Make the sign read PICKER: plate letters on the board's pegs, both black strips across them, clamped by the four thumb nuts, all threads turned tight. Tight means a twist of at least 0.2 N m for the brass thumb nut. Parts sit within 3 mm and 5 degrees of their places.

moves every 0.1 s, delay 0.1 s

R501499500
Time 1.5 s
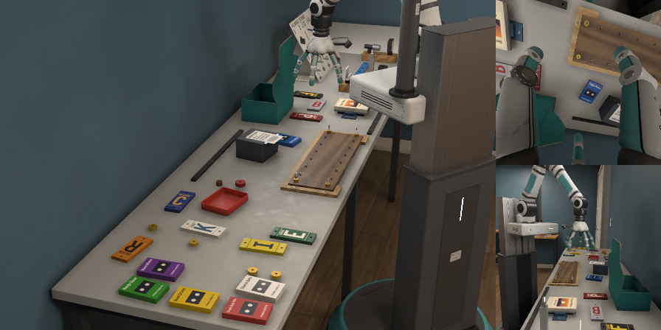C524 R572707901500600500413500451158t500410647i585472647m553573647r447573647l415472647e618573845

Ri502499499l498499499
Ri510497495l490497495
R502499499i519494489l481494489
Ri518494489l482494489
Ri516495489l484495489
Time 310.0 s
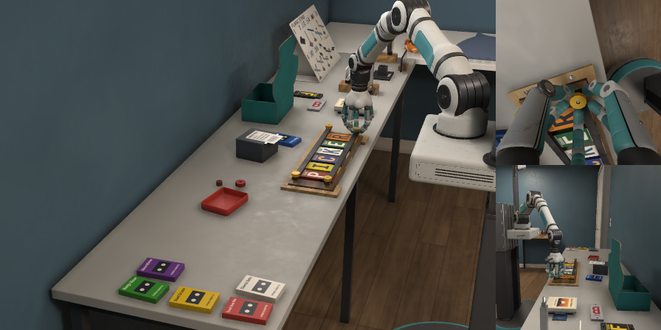C524 R607755890500600500498500400029t500478647i522493647m513518647r487518647l479493647e630632811

R501499499500498500500t500505500i494502500m497496500r503496500l506502500
R501498498500499500500t500505500i494502500m497495500r500499500
R501499499500501500500t500502498i496501498m498497498r502497498l503501498
R501499499500518500500t500507496i490503494m494492494r507491494l510503494
R500499498500539500500t500512493i484506489m490486490r511486490l516505489
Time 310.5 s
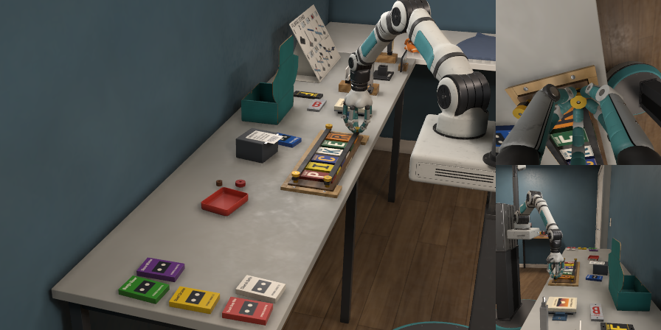C524 R607755891500600500497500400023t500481647i518494648m511516647r488516647l482494648e630632811

R500499499500550500500t500514492i482507488m489485489r512484489l519505488
R500498499500552500500t500513493
R501498498500552500500i483508489l518504490
R500498499500552500500m488486490
R500498499500552500500
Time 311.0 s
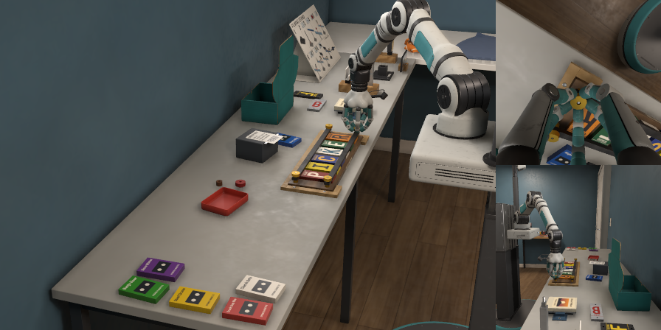C524 R607755890500600500418500443020t500483646i517493646m511514646r489515646l483495646e630632811

R500498499501551500500
R500498499501551500500
R500498499500552501500
R500498499500552501500i484509490l518503490
R500498499500552500500
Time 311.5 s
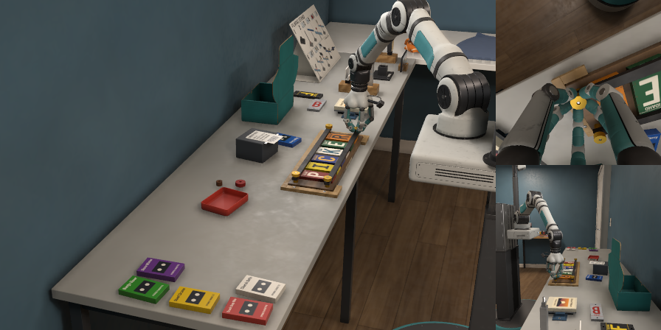C524 R607755890500600500407500536020t500483646i517493646m511515646r489515646l483495646e630632811

R500498499500552500500
R500498499500552500500
R500498499500552501500
R501498499500552501500
R501498499500552500500
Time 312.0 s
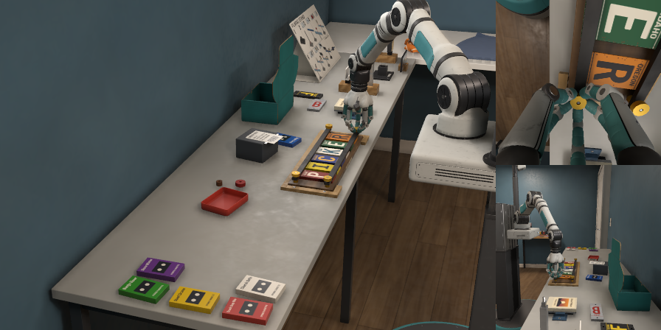C524 R607755890500600500488500599020t500483646i517494646m511515646r488515646l483495646e630632811

R501498499500551500500
R501498499500551500500
R501498499500552500500
R501498499500552500500
R501498499500552500500i484509489r512486490l519502489
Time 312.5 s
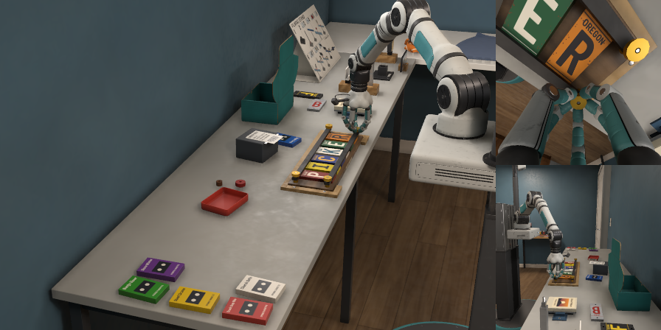C524 R606756890500600500569500572020t500483646i517494646m511515646r488515646l483495646e630632811

R501498499501552500500
R501498499501552500500
R501498499500552501500
R501498499500552501500
R501498499500551500500i484508490m489486490r512487490l518503490
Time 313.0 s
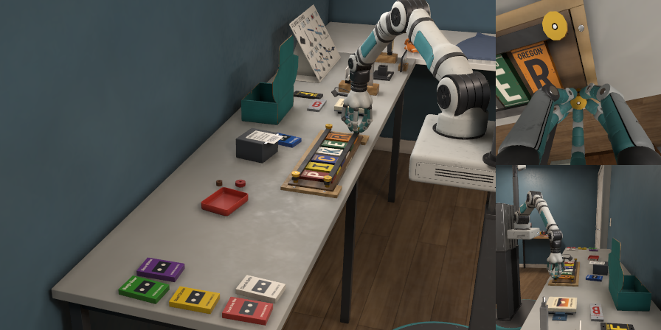C524 R606756890499600500598501483020t500483646i517494646m510515646r488515646l483494646e630632811

R501498499500551500500t500506497i492504496m495493496r506494496l509502496
R501498499500552500500t500499500i500500501m500500501r500499500l501500500
R501498499500540500500i501500500m500501500r499500500l500499500
R501498499500519500500m500501500r499500500l500499500
Rt500500499i501500499m500501499r500501499l500499499
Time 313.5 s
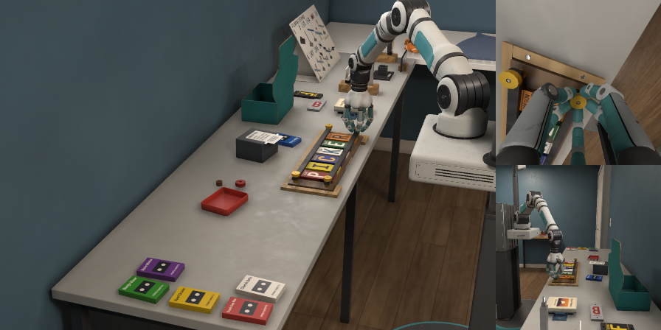C524 R607755891500600500553500415024t500481647i519493647m512516647r487516647l481494647e630632811

Rt500499499i501500499m501501499r500501499l499499499
Rt500495499i505499499m503504499r498504499l496498498
R500499498500498500500t500494500i505499500m503504500r497505500l495498499
R500499498500486500500t500496501r498504501l496499500
R500499498500472499500r500501501
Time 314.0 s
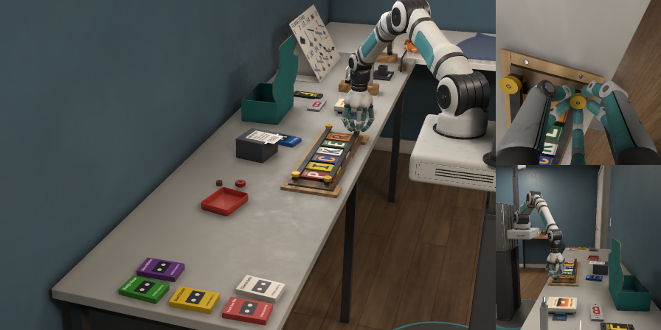C524 R607755890500600500555500417033t500476646i523492646m514519646r485520646l477492646e630632811

R500499499500461499500
R500499499500453500500
R500498499500450500500
R501498499500449500500
R501499499500449500500
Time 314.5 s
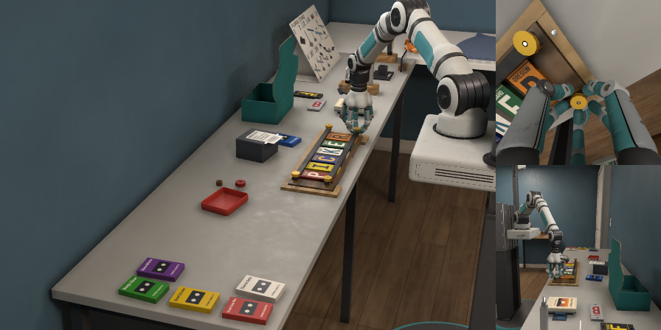C524 R606755890501600500599499483034t500475647i524492646m514520646r485520647l476492646e630632811

R501499499500449500500
R500499499500449500500
R500498499500449500500
R501499498500449500500
R501499499500449500500
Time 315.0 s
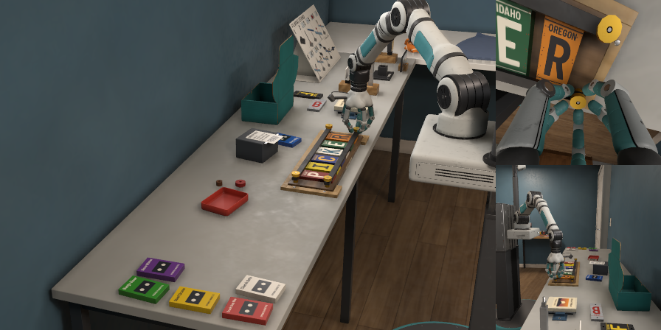C524 R606755890501600500570499572034t500475647i524492646m514520646r485520647l476492646e630632811

R500499499500450500500
R500498499500450500500
R501498499500449500500
R501499499500449500500
R500499499500449500500
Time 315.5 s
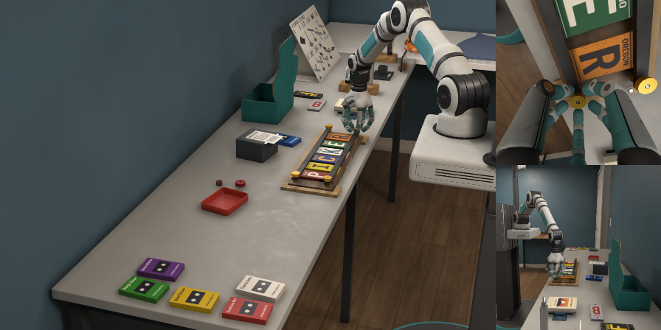C524 R607755890500600501481500598034t500475647i524492646m514520646r485520647l476492646e630632811

R500499499500449499500
R501499499500449499500
R501499499500449500500
R501498499500449500500
R500498499500449500500
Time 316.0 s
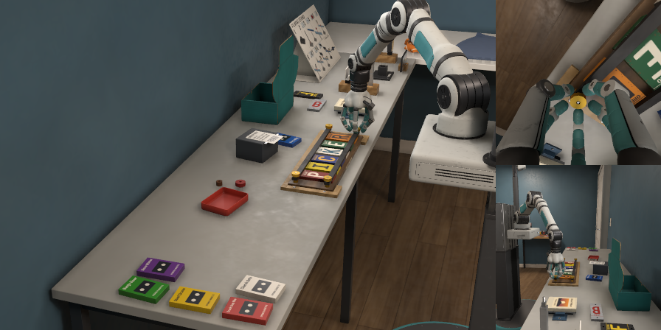C524 R607755890500600500405500531034t500475647i524492646m514520646r485520647l476492646e630632811

R500499498500449500500
R500499498500449500500
R501498499500449500500
R501498499500449499500
R501499499500449499500
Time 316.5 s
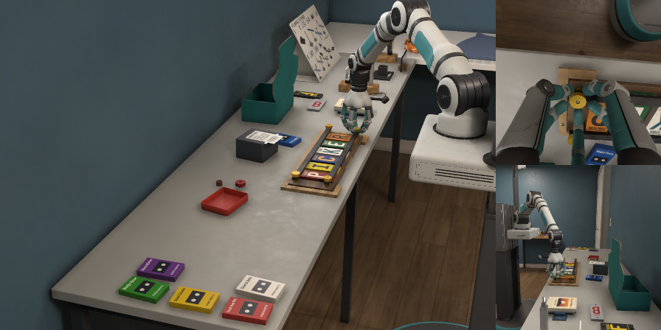C524 R607755890500600500415500448034t500475647i524492646m514520646r485520647l476492646e630632811

R500499499500453500500t500502500i499501500m499499500r501498500l501500500
R500499499500470500500t500506500i496502500m498496500r503496500l504501500
R501499499500488500500r503496500
R501499499500497500500t500506500i495501500m497496500r503495500l504501500
R501499499500499500500t500506499i495501500m497496500r504495499l504501500
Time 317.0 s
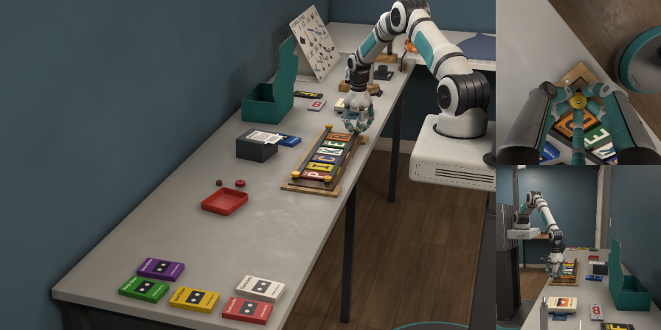C524 R607755891501600500457500410025t500480647i521493647m513517646r488517647l479493646e630632811

R500499498500498500500t500501499i495501500m497496500r504495499l504501500
R500499498500502500500t500500499i500500499m500500499r501499499l504502500
R500499499501521500500t500505497i495502497m497496497r504495497l503502498
R501499499501542501500t500512495i487505493m492490493r508489493l511504494
R501499499500551501500t500517492i480507489m487484489r512483488l518505489
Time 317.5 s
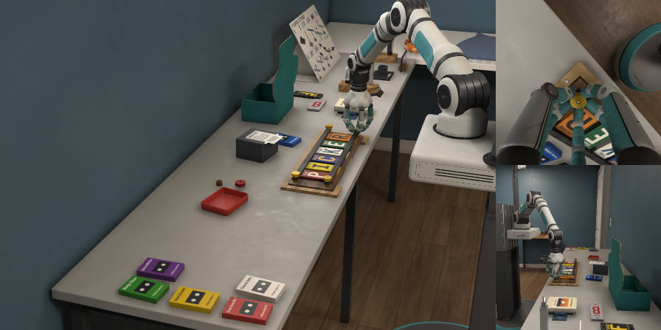C524 R606755890501600500439501421022t500481647i519493647m513515646r490515647l482494647e630632811

R500498499500553500500t500517491i479507488m486483488r513481487l519505488
R500498498500553500500i480506488r513481486
R500498498500553500500
R500498499500553500500l518507489
R500498499501553500500
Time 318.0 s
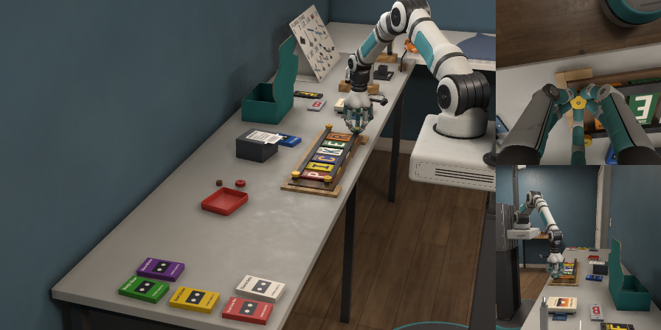C524 R607756890501600500400501508019t500483647i517495646m512514646r489514647l483493646e630632811

R500498499501553500500
R500498499500553501500
R500498499500553501500
R500498499500554500500
R500498499501554500500
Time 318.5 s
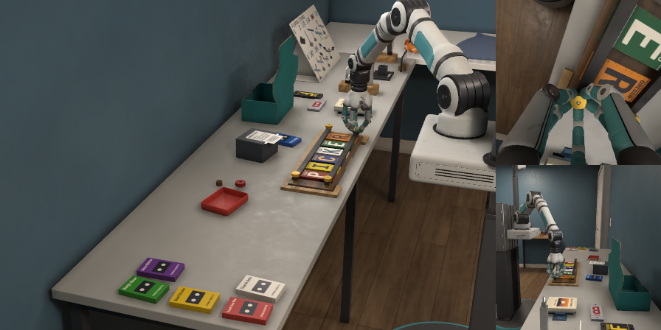C524 R607756890500600500463500593020t500483647i517495646m512514646r489514647l483494646e630632812

R500498499501553500500i480505488m486485488
R500498499500553501500
R500498499500551501500
R501498499500542500500
R501498499501532500500
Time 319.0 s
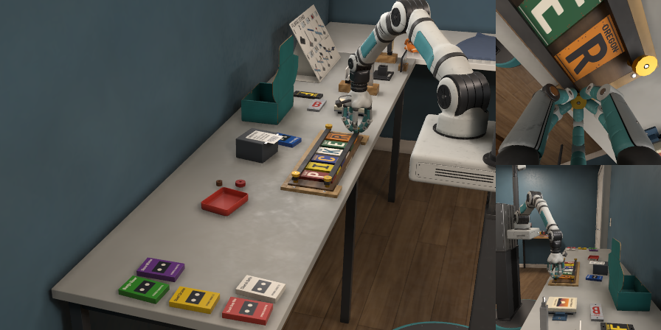C524 R606756890500600500547500588020t500483647i517494646m512514646r490514647l483494646e630632811

R501498499501527500500
R501498499500526500500
R500498499500526500500m484486488
R500498499500527500500
R500498499500527500500i481507488r511480486l518504489
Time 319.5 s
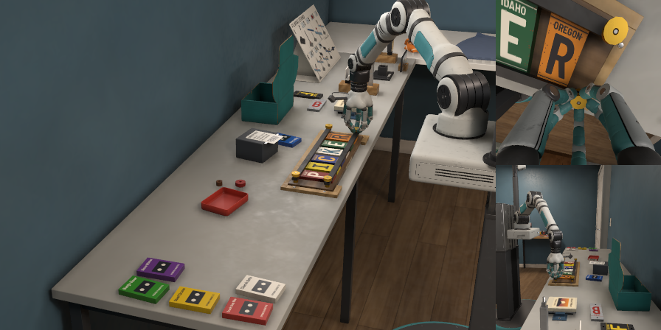C524 R606756890500600500585500553020t500483647i517494646m513514646r491515647l483495646e630632811

R501498499501527500500
R501498499501526500500
R501498499500526500500m481487488l518503489
R501498499500527500500
R500498499500527500500i482509488m480488487r508478486l518501490
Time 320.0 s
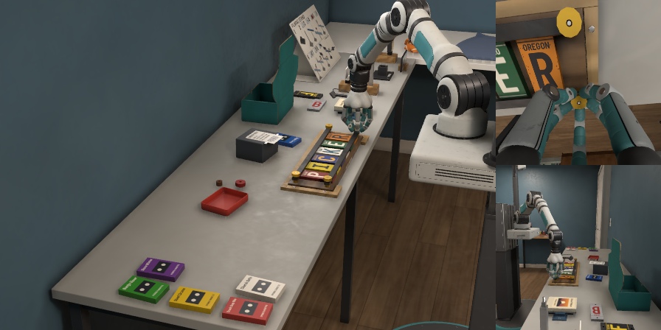C524 R607756890501600500600499507021t500483647i516492646m514514647r492516647l483496645e630632811

R500498499500527500500
R500498498500527500500i485513489m480488487r505476486l519497490
R500497498501527500500i487515490m484487489r503475487l520495490
R500497498501525500500i488518490r501474487l520493490
R500497499500516501500i488519490r500473487l521492490
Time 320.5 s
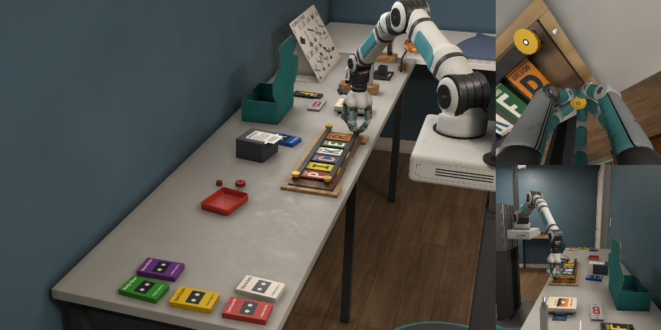C524 R607756890501600500591500459019t500483647i514489645m511514646r495517646l482499645e630632811

hold
R500498499500502500500t501516491i489521489m483488488r499472486l521492489
hold
Rt501516491m483489489l522492488
Rt501513493i488513492m489490492r503479489l516499491
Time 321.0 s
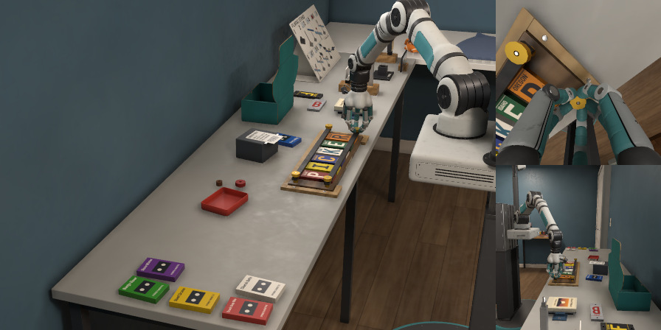C524 R606756891500600500587500451019t500483647i515491645m511514646r495517646l482496646e630632812

R501497498500501500500t500504498i496505498m496497498r501493498l506499498
R501497498500500500500t500499500i500499500m501500500r500501500l500501500
R501497498500499500500m500501500r499500500l499501500
R500496498i501500499r499500499
R500491499t500500499m499501499r498500499l499500499
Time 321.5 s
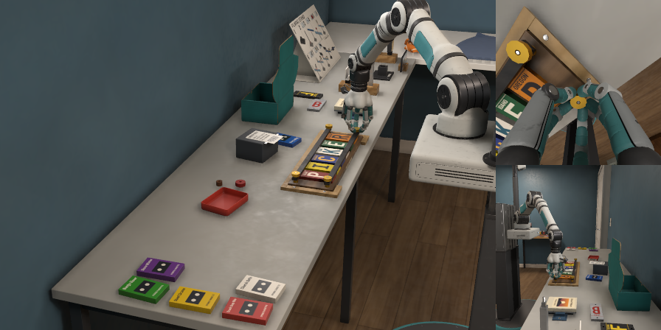C524 R607755890500600500588500452024t500481647i516489646m513515647r495519647l481496646e630632811

R501484499500502500500
R501471499t500495500i504500500m502503499r496503500l496498500
R501459499t500492500i509500501m504507500r493505500l492496501
R501447498t500489500i512500501m506509501r490506501l490495501
R502441495t500489500i513499501m507510501r490507501l488494501
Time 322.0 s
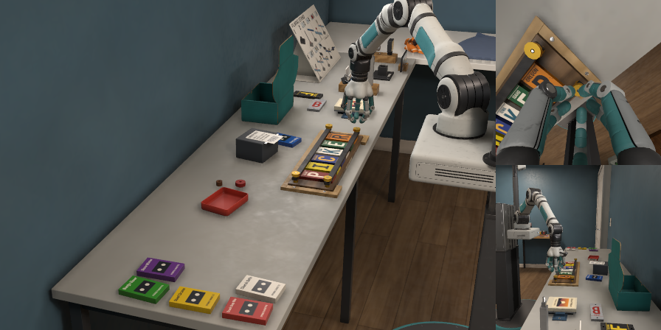C524 R607741890500600500587500451033t500475647i521490646m514519646r490522646l476494646e631622806

R505442484t500489500i513498501m507510501r490508501l488495501
R509450470t500489500i513497500m507510500r491509500l488495500
R513466458t500489500i513497500m507510500r492509500l488496500
R514483453t500489500i512497500m507510500r492509500l489496500
R512494460t500489500i512497500m507510500r493510500l489496500
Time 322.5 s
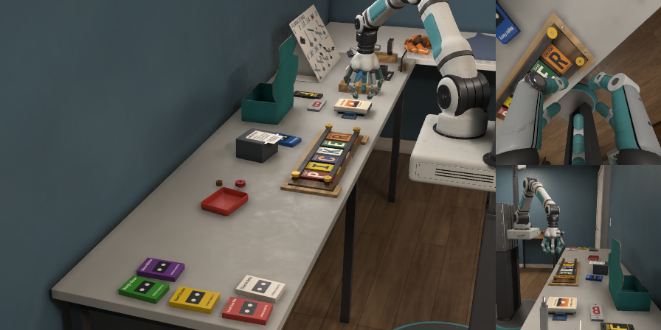C524 R611716876500600500587500451068t500458647i540487646m525534647r476534647l459487647e636601789

R509498472t500489500i511496500m507510500r493510500l489496500
R505500486t500489500i511496500m507509500r493509500l489496500
Ri507498500m504506500l493498500
Rl497499500
hold
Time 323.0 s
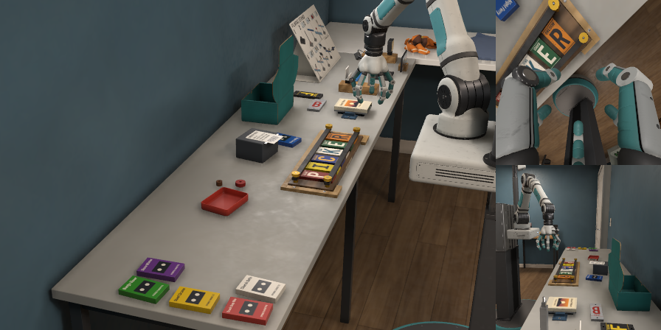C524 R613715866500600500587500451098t500443647i554482647m533546647r466546647l445482647e638597784

hold
hold
hold
hold
hold
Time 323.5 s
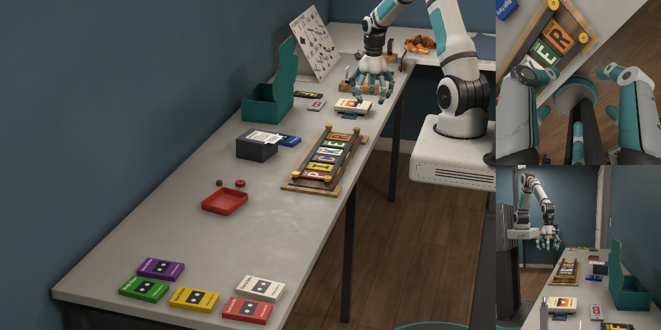C524 R613715866500600500587500451099t500442647i555482646m534546647r466547647l445482647e638597784

hold
hold
hold
hold
hold
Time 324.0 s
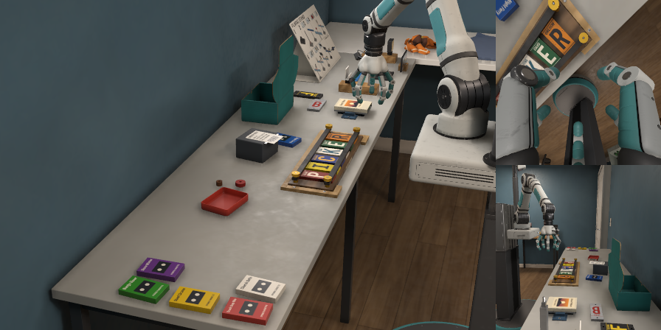C524 R613715866500600500587500451099t500442647i555482646m534546647r466547647l445482647e638597784

done
